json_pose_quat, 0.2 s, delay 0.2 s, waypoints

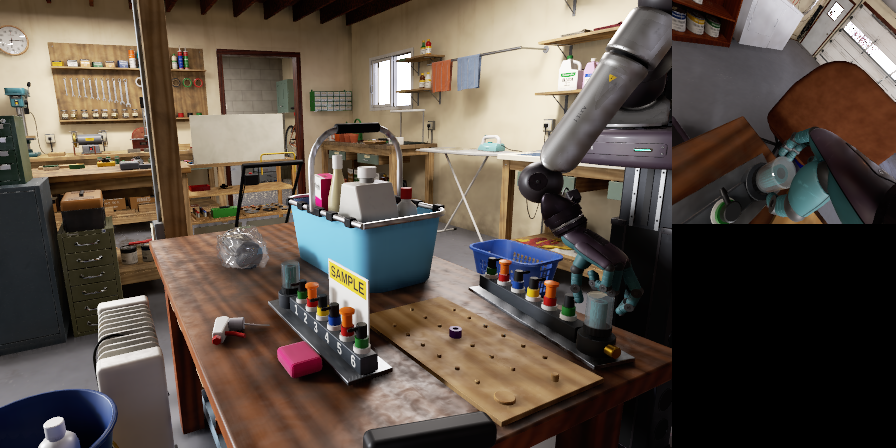R 407 188 106, 0 1 -100, -32 95 1, 53, tips 15 13 124, 23 81 126, 6 81 125, -10 40 66, -22 39 59. Base. Camera 1166 652 435, -44 -87 -22, -89 45 -3
{"arm": {"position": [0.407, 0.188, 0.106], "rotation": [0.002, -0.162, 0.987, 0.003], "gripper": 0.053, "thumb": [0.015, 0.013, 0.124], "index": [0.023, 0.081, 0.126], "middle": [0.006, 0.081, 0.125], "ring": [-0.010, 0.040, 0.066], "little": [-0.022, 0.039, 0.059]}, "base": [0.000, 0.000, 0.000]}

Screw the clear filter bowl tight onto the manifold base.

{"arm": {"position": [0.407, 0.186, 0.106], "rotation": [0.000, -0.326, 0.945, 0.001], "gripper": 0.055, "thumb": [0.015, 0.012, 0.124], "index": [0.024, 0.081, 0.126], "ring": [-0.010, 0.041, 0.065], "little": [-0.021, 0.039, 0.060]}}
